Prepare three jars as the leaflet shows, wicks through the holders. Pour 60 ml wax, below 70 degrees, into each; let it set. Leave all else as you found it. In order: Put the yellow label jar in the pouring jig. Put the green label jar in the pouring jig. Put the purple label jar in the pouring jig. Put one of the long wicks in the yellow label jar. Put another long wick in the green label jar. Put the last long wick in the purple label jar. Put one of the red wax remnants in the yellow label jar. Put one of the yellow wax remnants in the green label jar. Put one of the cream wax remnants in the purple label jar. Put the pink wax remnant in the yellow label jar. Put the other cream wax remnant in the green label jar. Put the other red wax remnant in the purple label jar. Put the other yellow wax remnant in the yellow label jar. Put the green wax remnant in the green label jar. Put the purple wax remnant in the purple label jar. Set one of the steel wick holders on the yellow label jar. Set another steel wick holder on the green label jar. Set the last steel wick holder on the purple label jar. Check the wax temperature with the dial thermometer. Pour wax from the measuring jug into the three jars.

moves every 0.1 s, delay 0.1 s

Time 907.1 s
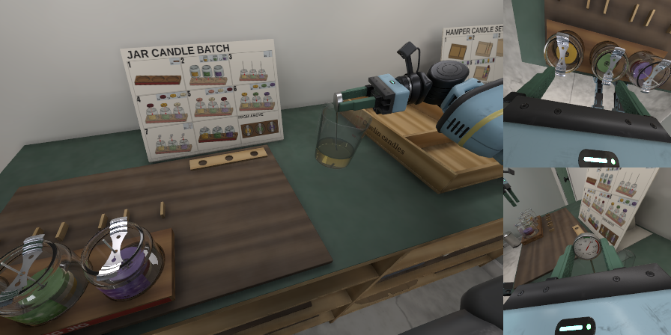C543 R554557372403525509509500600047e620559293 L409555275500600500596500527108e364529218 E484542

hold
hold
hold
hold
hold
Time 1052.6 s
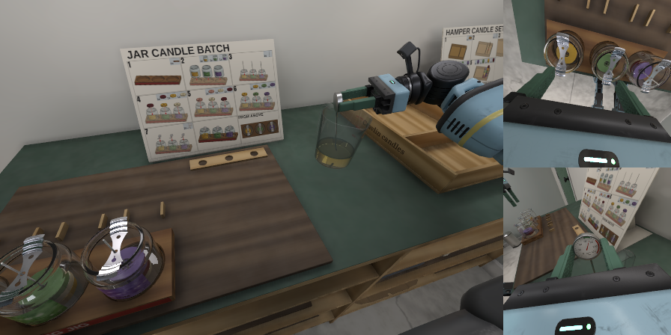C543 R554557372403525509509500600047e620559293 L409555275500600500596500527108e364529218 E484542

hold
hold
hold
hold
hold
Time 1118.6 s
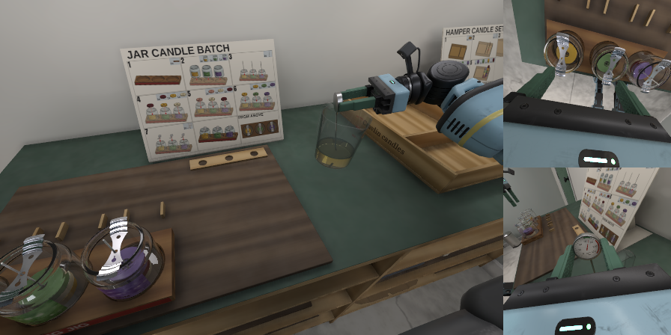C543 R554557372403525509509500600047e620559293 L409555275500600500596500527108e364529218 E484542

hold
hold
hold
hold
hold
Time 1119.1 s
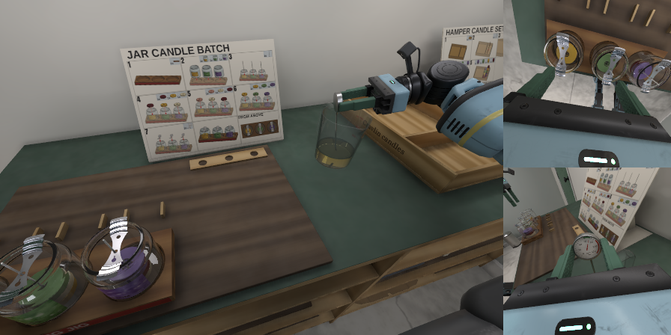C543 R554557372403525509509500600047e620559293 L409555275500600500596500527108e364529218 E484542

hold
hold
hold
hold
hold
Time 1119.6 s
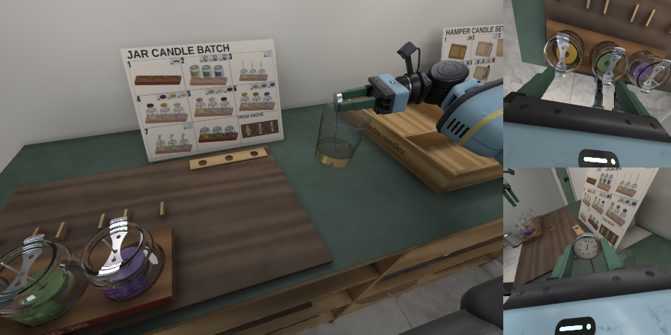C543 R554557372403525509509500600047e620559293 L409555275500600500596500527108e364529218 E484542

hold
hold
hold
hold
hold
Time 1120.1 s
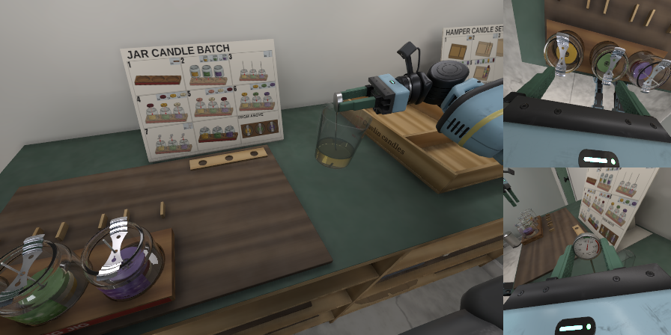C543 R554557372403525509509500600047e620559293 L409555275500600500596500527108e364529218 E484542

hold
hold
hold
hold
hold
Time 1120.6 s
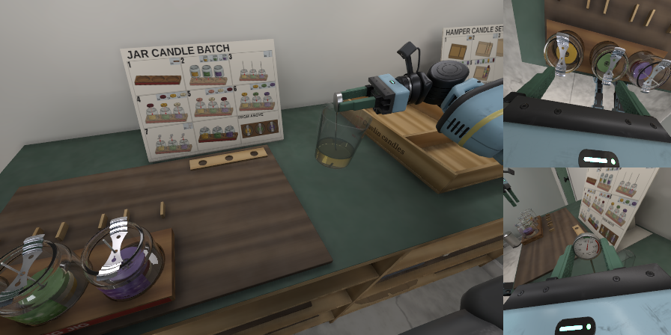C543 R554557372403525509509500600047e620559293 L409555275500600500596500527108e364529218 E484542

hold
hold
hold
hold
hold
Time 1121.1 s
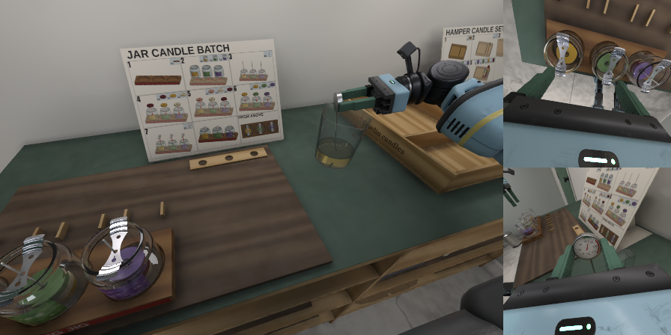C543 R554557372403525509509500600047e620559293 L409555275500600500596500527108e364529218 E484542

hold
hold
hold
hold
hold
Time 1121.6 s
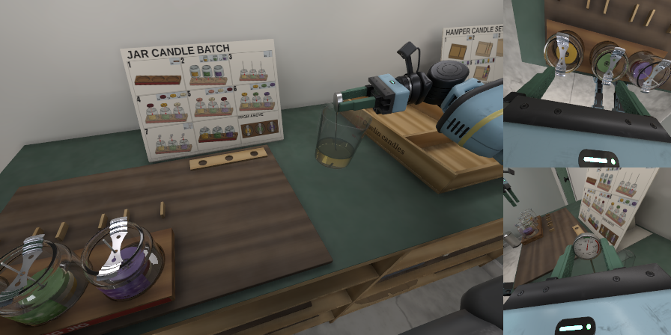C543 R554557372403525509509500600047e620559293 L409555275500600500596500527108e364529218 E484542

hold
hold
hold
hold
hold
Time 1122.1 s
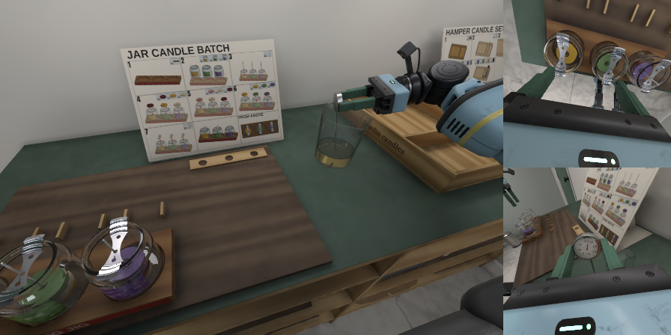C543 R554557372403525509509500600047e620559293 L409555275500600500596500527108e364529218 E484542

hold
hold
hold
hold
hold
